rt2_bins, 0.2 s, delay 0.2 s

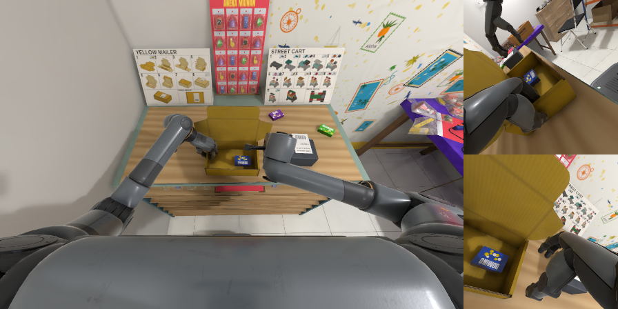R 465 -145 137, 0 -1 -100, 97 -25 0, 71, tips 17 3 124, 28 90 125, 6 91 124, -16 90 121. L 501 112 47, 0 0 -100, 9 100 0, 3, tips 17 -38 122, 25 -58 124, 6 -57 123, -13 -57 121. Base. Head 0 58. Camera 119 -1 676, 53 0 -85, 0 -100 0

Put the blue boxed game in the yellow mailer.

0 151 90 126 127 128 117 65 128 128 128 128 128 128 128 128 128 128 128 128 139 111 127 128 129 131 254 128 128 128 128 128 128 128 128 128 128 128 128 128 128 128 128 128
